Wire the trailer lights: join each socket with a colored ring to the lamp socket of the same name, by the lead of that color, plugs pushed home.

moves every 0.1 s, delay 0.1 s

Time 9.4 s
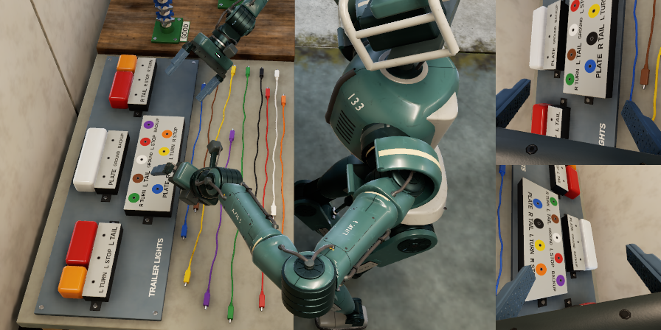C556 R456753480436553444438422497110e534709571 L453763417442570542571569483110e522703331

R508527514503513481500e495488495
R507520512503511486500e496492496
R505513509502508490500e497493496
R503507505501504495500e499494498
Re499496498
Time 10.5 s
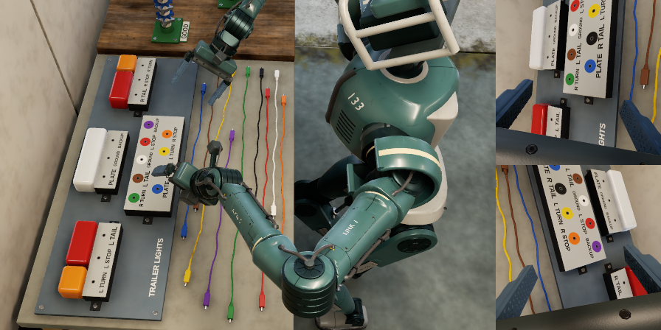C556 R459765487444573461419443508100e531702568 L453763416442570542571568483100e522703331

R499514504510505490460 L498516480489493494460
R500514505512506489460 L499515475487492494460
R502511505513506488460 L501511473486492493460
R503507506514506488461 L503506473485492493461e496498504
R505503506514506489500 L504502473485492493500
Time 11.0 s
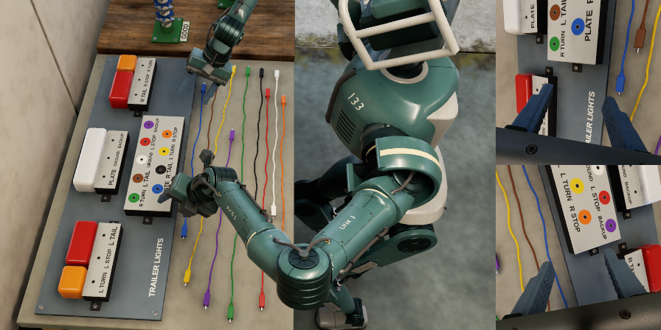C556 R459771489457588482410457506055e523697560 L453770405447583518580556479055e519701333

R507502505514506489500 L505502472485492493500
R508503504515505489500 L506500472485493493500
R509502504516505490500 L507500472484493493500
R510501503516505490500 L509501472484493494500
R511500502516505490500 L510501472484493494500e495501505
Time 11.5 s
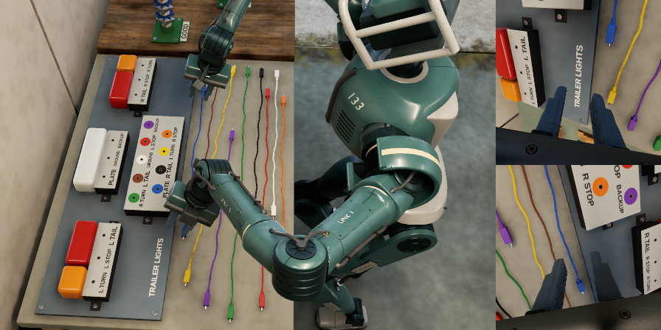C556 R463772492474596511404473505030e515691547 L456771390457590488589539477030e518698336

R513500501516504491500 L511500473485493494500e496503503
R514500500516504492500 L511501473485493493500
R514501499516504492500 L511501474484493494500e493501507
R515503498517504491500 L512504475484493494500e492506506
R516507496517503492500 L513510476484494494500e490508508
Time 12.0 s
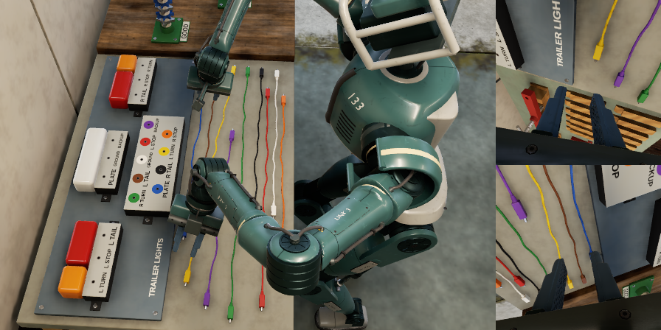C556 R470772492490591540401486507030e508687532 L462771376470586458595523480030e515698338

R516513494517503493500 L513516476484494494500
R517522492518503493500e484516456 L514524477483494494500
R518530490518503493500e484523452 L513530478483495494500
R519535488518502493500 L514534480483495494500
R519537487517501494500 L514534482484495495500
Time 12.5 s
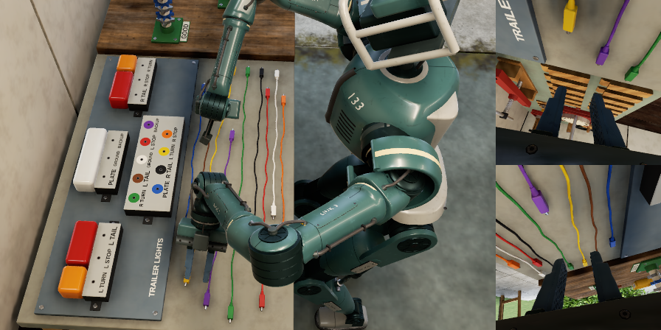C556 R479782488503574567400496509030e500693510 L469783364485572432599507486030e509703344

R516531488514500496500 L511528487487496496500
R511522490510500497500 L507519491491497497500
R505511495 L504509496
R502504499
R500500500500500500500
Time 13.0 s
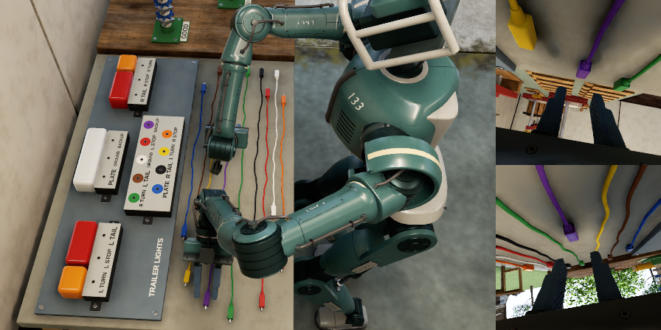C556 R485793483507560580400500509030e497709493 L473793359493560420600500491030e502712351

hold
hold
R500505500500500500490 L500505501500500500490
R501511500 L499510501
R501515500500499500500 L499514501500501500500
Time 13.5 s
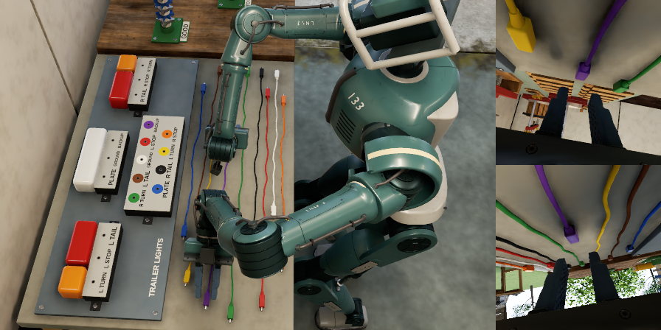C556 R485795483508560580400500509022e497709493 L473794360493560421600500491021e502712351

R501515500e498517503 L499514501
R500512500e498516504 L500512501
R500509500 L499508501e499509501
L499504500
R500502500
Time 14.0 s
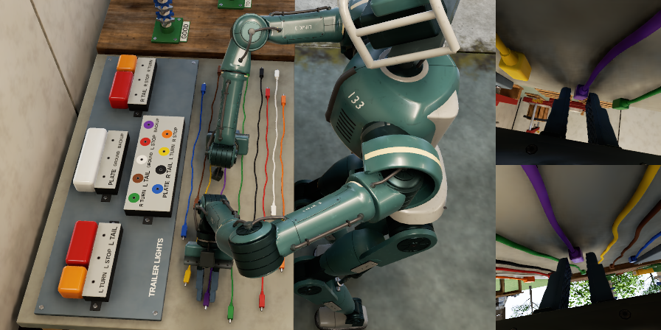C556 R486801483507560580400500508020e496716494 L472800360492560421599500490020e501717353

L500499500
R500500500499500501480 L500500501500500500480
R500500500
R500500500500500500500 L500500500
hold
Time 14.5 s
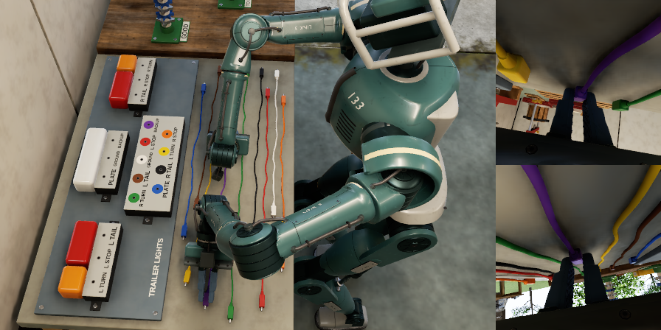C556 R486801483506561579400500508012e496716494 L472800360492560421599500490012e501718352

hold
hold
R500494500498501501500 L500495500501499501500
R499486499496502503500 L500488501503498502500
R495475499493505506500 L499478502507496503500
R491468499490507508500 L498471502510494504500
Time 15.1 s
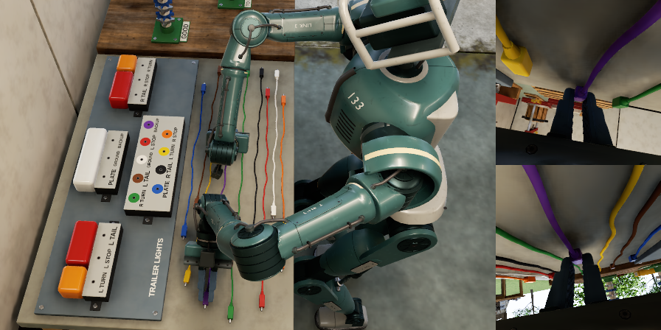C556 R485798483506563578400498510012e496714496 L472798360492562422600502491012e502716351

R486462500488509509500e505465527 L495467502513493505500
R482461501487510510500e508464527 L494466503514493506500
R479461500487510511500e509469528 L493466503514492506500
R476463500487509511500e509476527 L492467504514492506500
R472470499487509511500e508483522 L490470505514492506500
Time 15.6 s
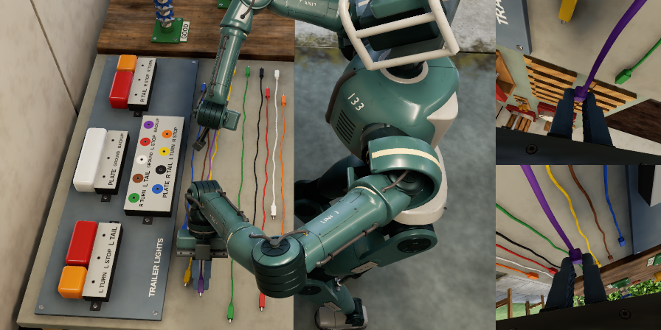C556 R478780483505578562405486527012e499697509 L470782361494577437599511504012e511707340

R467476498487510511500e507488518 L489475507514493507500
R462480497486510511500e505493514 L488480510514493507500
R459482497486509511500 L487484512515492506500
R458484498487509511500 L485485513515492506500
R458484497487510511500 L485486513514492506500
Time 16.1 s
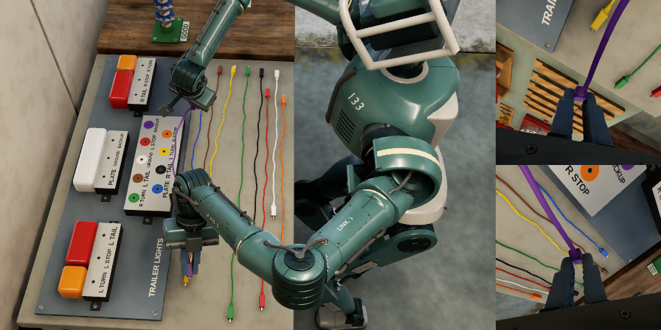C556 R460767482498591541415477547012e502692518 L464769366492590457596519522012e518703334

R458484497486510512500 L485486514514493506500
R458484496486509512500e500502503 L485486514514493507500
R460488495487509511500e499503499 L486487514515492507500
R463493493487509511500 L486488515515492506500
R466499492487510511500 L487492518514493506500
